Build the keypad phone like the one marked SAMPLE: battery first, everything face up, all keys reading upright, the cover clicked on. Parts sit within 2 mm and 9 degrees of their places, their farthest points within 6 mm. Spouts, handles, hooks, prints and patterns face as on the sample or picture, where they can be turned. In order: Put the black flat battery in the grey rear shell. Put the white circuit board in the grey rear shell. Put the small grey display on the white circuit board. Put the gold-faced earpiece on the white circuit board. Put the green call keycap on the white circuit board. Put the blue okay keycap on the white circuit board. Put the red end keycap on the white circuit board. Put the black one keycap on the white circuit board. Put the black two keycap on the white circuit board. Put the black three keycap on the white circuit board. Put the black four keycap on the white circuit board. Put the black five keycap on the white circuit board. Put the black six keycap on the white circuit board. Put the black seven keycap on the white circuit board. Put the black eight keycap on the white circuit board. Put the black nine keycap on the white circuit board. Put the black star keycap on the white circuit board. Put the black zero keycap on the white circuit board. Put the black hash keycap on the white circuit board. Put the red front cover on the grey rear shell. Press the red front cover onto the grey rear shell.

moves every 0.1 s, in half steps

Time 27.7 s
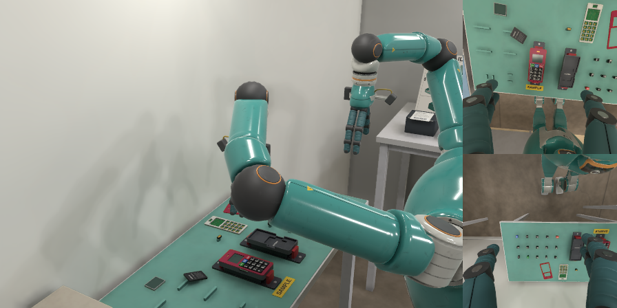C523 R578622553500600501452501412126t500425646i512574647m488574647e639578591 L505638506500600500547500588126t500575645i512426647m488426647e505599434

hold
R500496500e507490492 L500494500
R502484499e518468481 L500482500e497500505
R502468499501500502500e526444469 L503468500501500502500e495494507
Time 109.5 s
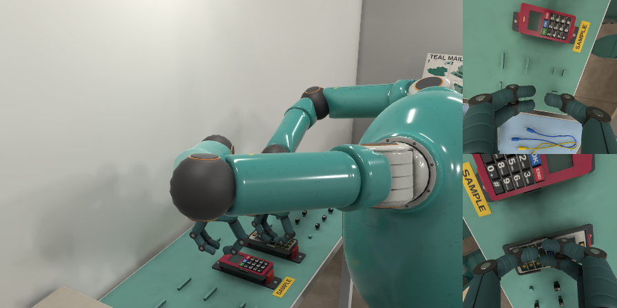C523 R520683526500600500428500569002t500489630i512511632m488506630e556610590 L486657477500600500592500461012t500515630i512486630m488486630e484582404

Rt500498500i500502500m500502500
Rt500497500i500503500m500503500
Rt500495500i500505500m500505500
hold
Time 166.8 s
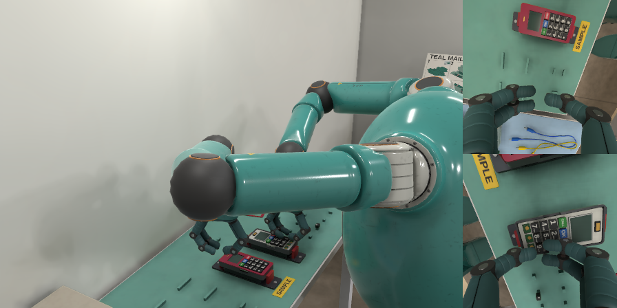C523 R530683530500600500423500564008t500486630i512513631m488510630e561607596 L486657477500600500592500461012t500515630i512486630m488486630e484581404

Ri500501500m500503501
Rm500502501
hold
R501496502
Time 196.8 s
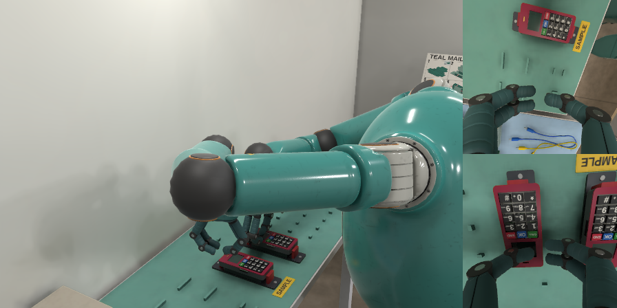C523 R511682529501600503447502415017t500482629i512516631m488516631e562638580 L486657477500600500592500461012t500515630i512486630m488486630e484581405

R506492501i500514500e504506499
R511496504e512514499
R519498505e518518504
R528500507498500501500e523522507
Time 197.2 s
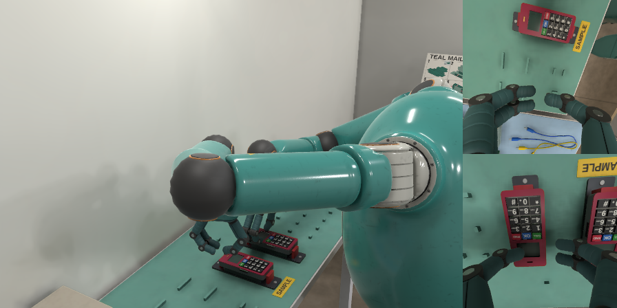C523 R513681529500600502447502415043t500469630i512530631m488530631e564640580 L486657477500600500592500461012t500515630i512486630m488486630e484581404

R529502508497500500500t500499500e526524508
R525500506e522520506
R518500504e515512503
R510500503e508508501
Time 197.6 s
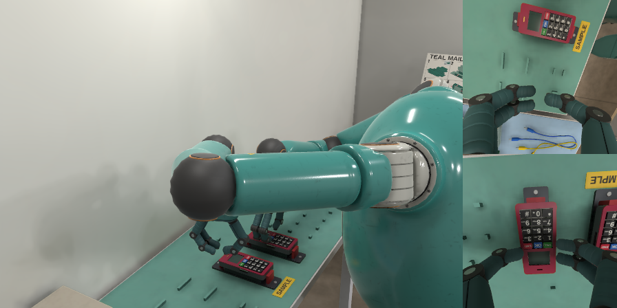C523 R519681531500600501447501415045t500468630i512530631m488531631e568645581 L486657477500600500592500461012t500515630i512486630m488486630e484581404

R503500500500500500500
R502502499
R500504500
R500506500
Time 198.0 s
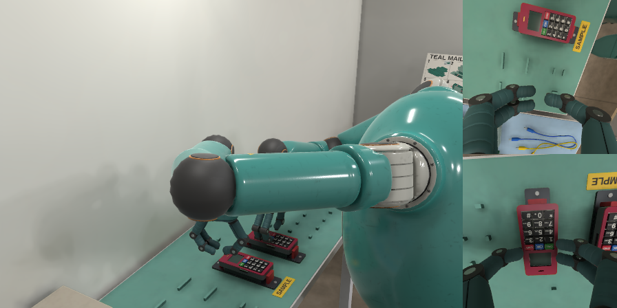C523 R520681531500600501447501415045t500468630i512530631m488531631e569645581 L486657477500600500592500461012t500515630i512486630m488486630e484581405

R500510500
R500514500
R500516500
R500516500
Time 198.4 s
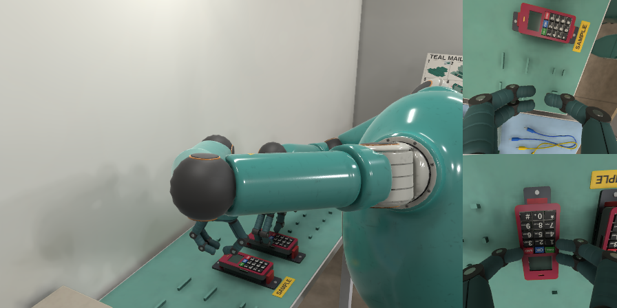C523 R520684531500600501447501415045t500468630i512530631m488530631e570646581 L486657477500600500592500461012t500515630i512486630m488486630e484581404

R498518501t500499501m500499500
R500520503t500503499i500498500m500498500
R500522503t500505499i500497500m500497500
R500524503t500504500i500498500m500498500
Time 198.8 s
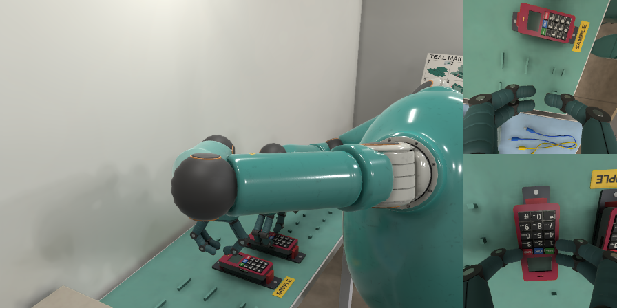C523 R519685530500600501447500415044t500468628i512529629m488529629e570646581 L486657477500600500592500461012t500515630i512486630m488486630e484581405

Rt500502501i500499501m500499501
Ri500500502
Rt500501502m500500502
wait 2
Ri500501502
hold
Rt500500502
hold
R501520504
R502518503
R502510503
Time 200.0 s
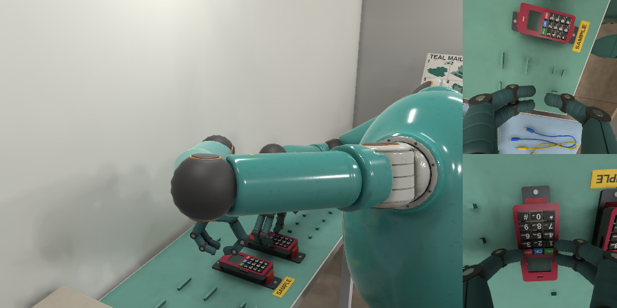C523 R519685530500600501447500415043t500468627i512529628m488529628e570646581 L486657477500600500592500461012t500515630i512486630m488486630e484582405

R504500502
R504492502t500500502i500501502m500501502
R504486499t500498502i500503503m500503503
R502486499t500496504i500505505m500505505
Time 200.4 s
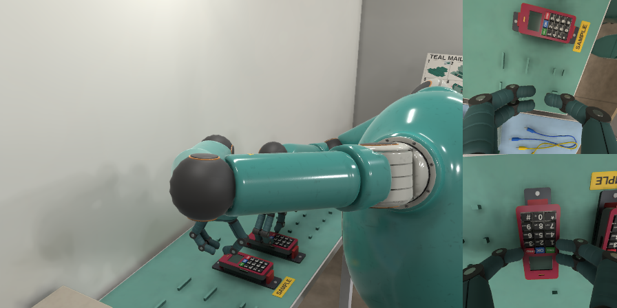C523 R520683531500600501447501415045t500468630i512530631m488530631e570646581 L486657477500600500592500461012t500515630i512486630m488486630e484581404

R500494497t500496504i500505505m500505505
Rm500503503
hold
hold
R500502500
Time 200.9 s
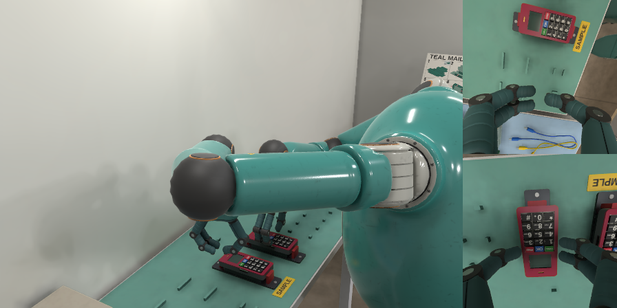C523 R520682530500600501447501415054t500464634i512536636m488535636e569646581 L486657477500600500592500461012t500515630i512486630m488486630e484581404

R500506500t500499501
R500510500
R500510500
R500506500
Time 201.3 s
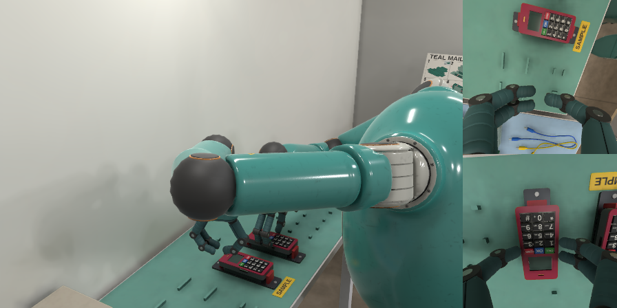C523 R520683530500600501447501415055t500463635i512536636m488535636e570646581 L486657477500600500592500461012t500515630i512486630m488486630e484581404

R500504500
Rt500502497i500496495m500496495
Rt500503497i500499500m500499500
Rt500502500i500499501m500499501
Rt500501501
Rt500501500i500499500m500499500
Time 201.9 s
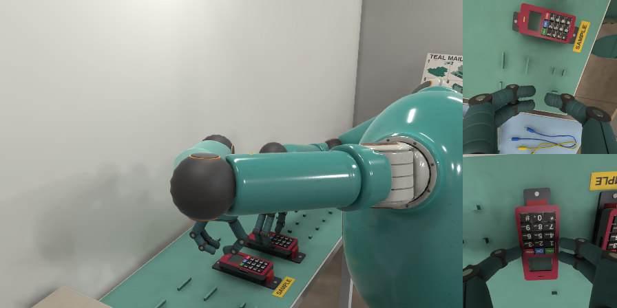C523 R520684530500600501447501415051t500465634i512534635m488533635e570646581 L486657477500600500592500461012t500515630i512486630m488486630e484581404

Rt500502499i500499499m500499499
R500500500
R500498500
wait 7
Rt500499501i500501501m500501501
R502498499t500497501i500502501m500502501
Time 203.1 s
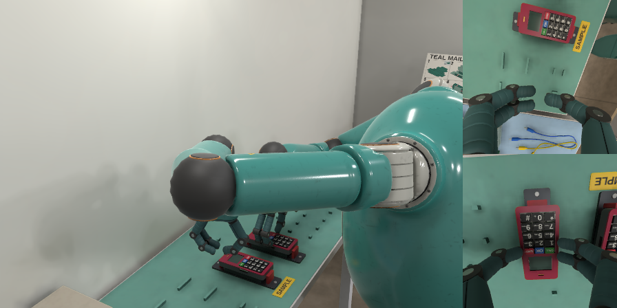C523 R520683530500600501447501415049t500466633i512533634m488533634e570646581 L486657477500600500592500461012t500515630i512486630m488486630e484581404

R502494499t500497501i500502501m500503501
R504486505500498500500t500498501
R508474514500494500500
R521460534500486500500i500501500e507468542
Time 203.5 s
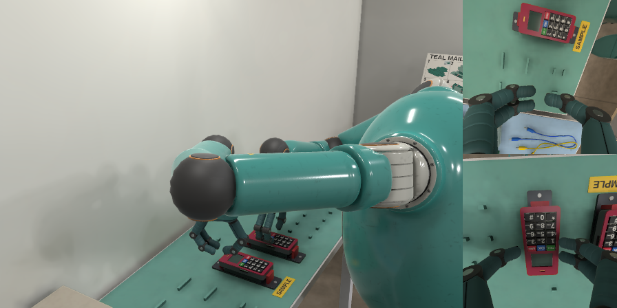C523 R521680531500600501449501414054t500463634i512535635m488536635e570645582 L486657477500600500592500461012t500515630i512486630m488486630e484581404

R539448561500474500500e520428585
R553442586500462500500e540386618
R564440604499454498500e569378621
R572444614499450498500e599406600
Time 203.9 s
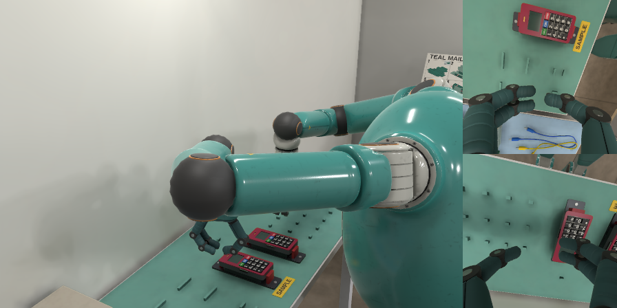C523 R529669546499600501469501405055t500463634i512536635m488536635e579624605 L486657477500600500592500461012t500515630i512486630m488486630e484581404

R572448614499448498500
R572458614499448498500
R567474608500450500500
R557486592502458499500
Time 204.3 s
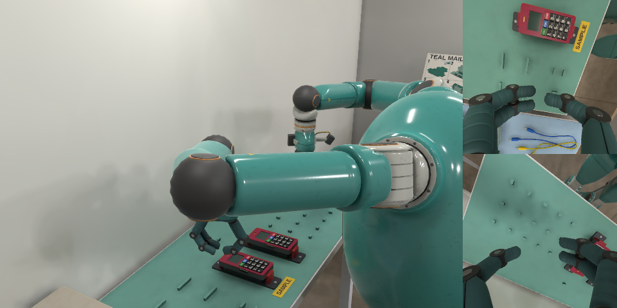C523 R547659573499600500511500401055t500463634i512536635m488536635e606611618 L486657477500600500592500461012t500515630i512486630m488486630e484581404

R542494568502468499500
R524500542502480499500
R510502520
R503500508500498500500
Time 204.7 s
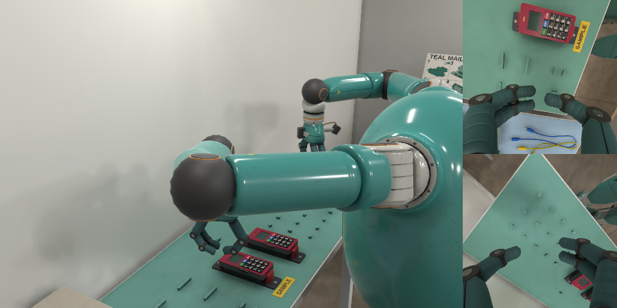C523 R553658583500600500527500404055t500463634i512536635m488536635e618606620 L486657477500600500592500461012t500515630i512486630m488486630e484581404

R501500502
hold
hold
hold
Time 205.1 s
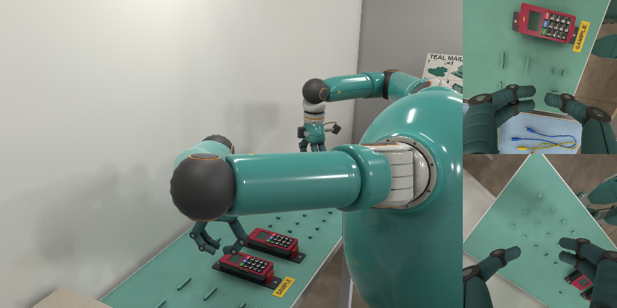C523 R553658584500600500527500404055t500463634i512536635m488536635e619606620 L486657477500600500592500461012t500515630i512486630m488486630e484581404

hold
hold
hold
hold
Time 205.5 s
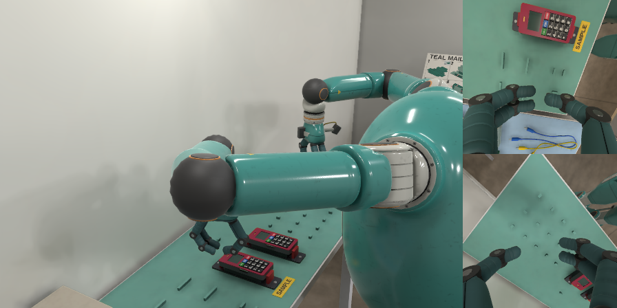C523 R553658584500600500527500404055t500463634i512536635m488536635e618606620 L486657477500600500592500461012t500515630i512486630m488486630e484581405

hold
hold
hold
hold
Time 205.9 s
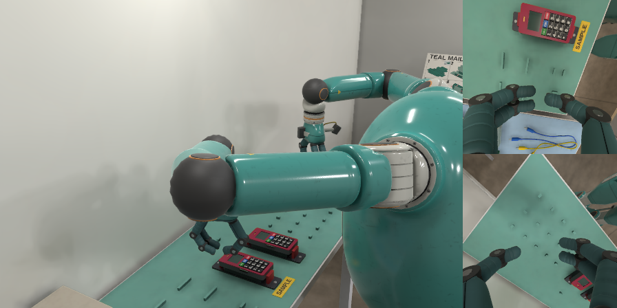C523 R553658584500600500527500404055t500463634i512536635m488536635e618606620 L486657477500600500592500461012t500515630i512486630m488486630e484581405

done
